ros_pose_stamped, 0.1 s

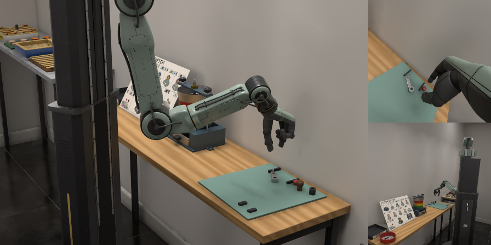R 452 309 167, 1 -1 -100, 42 91 0, 20, tips 20 29 149, 20 83 150, 8 53 90, -13 48 80. Base. Camera 988 -1581 966, -40 85 -35, 91 42 0
pose: {position: {x: 0.4521, y: 0.3088, z: 0.1666}, orientation: {x: 0.217, y: 0.976, z: -0.002, w: 0.006}}
gripper: {position: 0.0199}
thumb: {thumb_x: 0.0196, thumb_y: 0.0291, thumb_z: 0.1486}
index: {index_x: 0.0200, index_y: 0.0834, index_z: 0.1498}
middle: {middle_x: 0.0081, middle_y: 0.0528, middle_z: 0.0896}
ring: {ring_x: -0.0135, ring_y: 0.0481, ring_z: 0.0798}
base: {forward: 0.0000, left: 0.0000, turn_left: 0.000}

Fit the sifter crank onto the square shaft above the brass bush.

pose: {position: {x: 0.4507, y: 0.3133, z: 0.1505}, orientation: {x: 0.097, y: 0.995, z: -0.003, w: 0.025}}
thumb: {thumb_x: 0.0196, thumb_y: 0.0294, thumb_z: 0.1481}
index: {index_x: 0.0193, index_y: 0.0845, index_z: 0.1494}
middle: {middle_x: 0.0080, middle_y: 0.0528, middle_z: 0.0897}
ring: {ring_x: -0.0135, ring_y: 0.0488, ring_z: 0.0793}
base: {forward: 0.0000, left: 0.0000, turn_left: 0.001}
